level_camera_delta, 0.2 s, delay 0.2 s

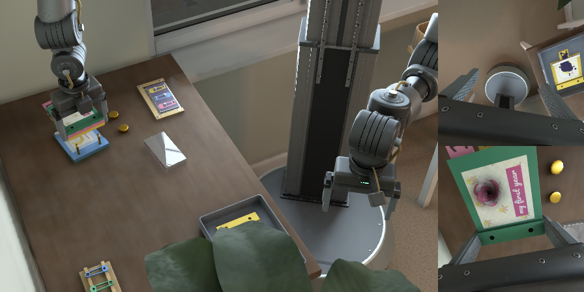R -338 1089 1113, 0 100 0, 81 0 59, 100. L 264 1002 786, 0 100 0, -98 0 19, 110. Base. Camera 1181, -1 72 69, 100 1 0

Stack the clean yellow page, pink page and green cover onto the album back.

R502522497500498500492 L500500500
